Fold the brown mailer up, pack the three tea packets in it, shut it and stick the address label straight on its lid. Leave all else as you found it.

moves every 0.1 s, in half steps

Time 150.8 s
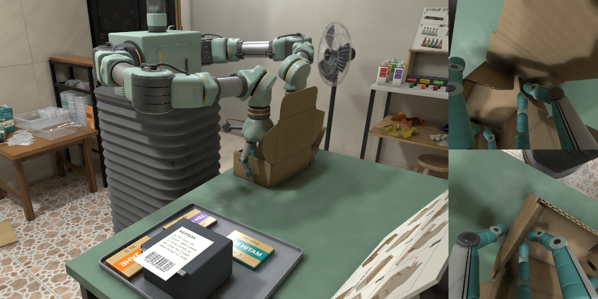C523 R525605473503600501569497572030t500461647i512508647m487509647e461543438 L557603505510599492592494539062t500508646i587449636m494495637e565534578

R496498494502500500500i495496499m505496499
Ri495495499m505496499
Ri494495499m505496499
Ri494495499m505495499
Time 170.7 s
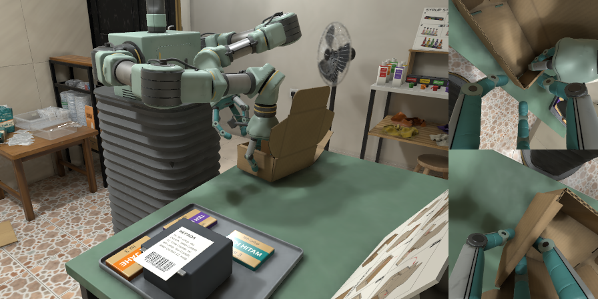C523 R527604475498600501570500571007t500476645i505498648m494498648e466540441 L512585496541578453557438446056t500535647i532482647m470482646e548516551

R498506500500498496500 L556488538501470518500
R498506502500498496500 L566490536501466520500
R498506502500498496500 L570490536501464520500e547514577
R498504502502498496500 L572492537499464520500e545514581
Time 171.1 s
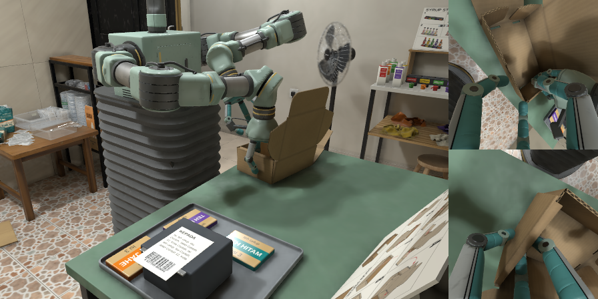C523 R527606475500600502570499572007t500476645i505498648m494498648e465542440 L521584502540582460571444457055t500535647i531482647m470482646e554515561

R498504500502498496500 L572492537501462522500e543518581
R498504500500498496500 L576496531500456526500
L579500525500448530500
L583504517500440534500
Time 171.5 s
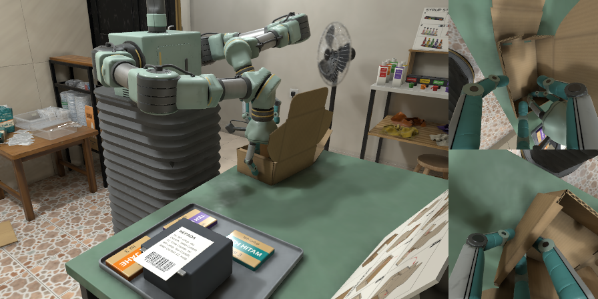C523 R527607475502600502569497572007t500476645i505498648m494498648e464543439 L532584506537587467584453471055t500535647i531482647m470482646e560517573

L585506513500434538500
L588506509500432540500
L590508510500430540500
L590508508499430542500
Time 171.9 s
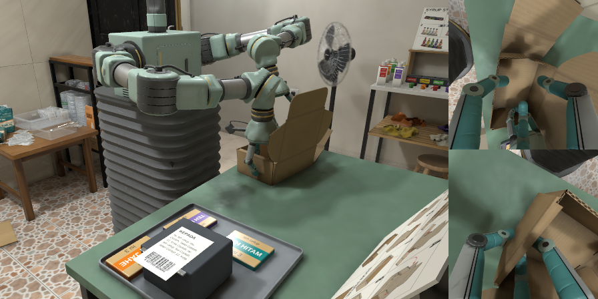C523 R527607475502600502569497573007t500476645i505498648m494498648e464544439 L547585508526594481596475508055t500535647i531482647m470482646e563520581

L586508509500434540500
L562506506498452528500
L536502504499472516500
L512498503
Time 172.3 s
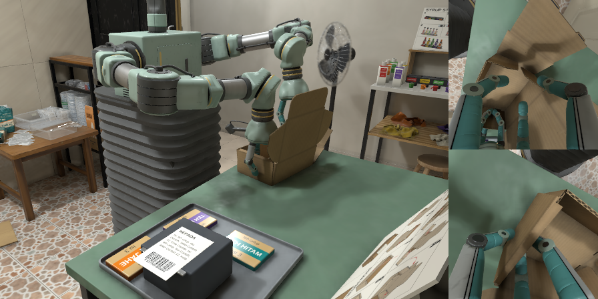C523 R527607475502600502569497573007t500476645i505498648m494498648e464544439 L558587510514598486593492536055t500535647i531482647m470482646e565522586

hold
hold
hold
Lt500491500i511494500m507504500
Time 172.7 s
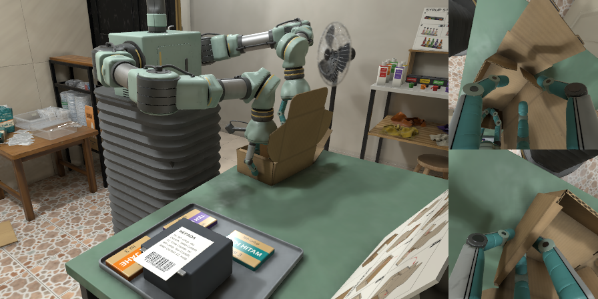C523 R527607475502600502569497573007t500476645i505498648m494498648e464544439 L558587510513598487592492537055t500535647i531482647m470482647e565522586

Li522488501
Li522488500m506504500
Li522488498
Li521488495
